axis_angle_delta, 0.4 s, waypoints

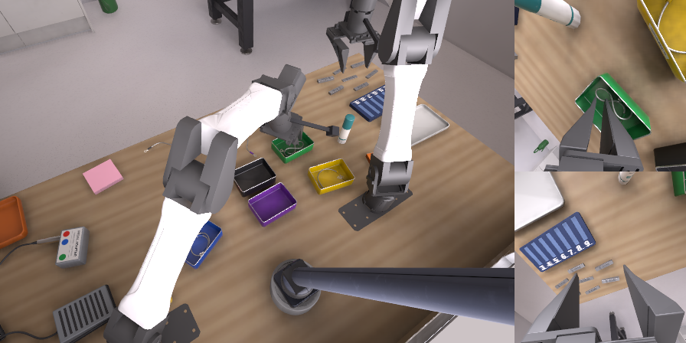R 381 -475 134, -1 0 -100, 25 97 0, 75. L 310 -236 27, 22 -35 -91, -46 78 -41, 14. Camera -82 149 646, 48 -31 -82, -53 -85 1

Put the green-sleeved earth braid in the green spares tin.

right position: 0.0 0.0 0.0; rotation: -0.30 -0.89 -0.33 0.1; gripper: 7.4
left position: -0.1 0.1 0.2; rotation: 0.88 0.48 -0.01 0.4
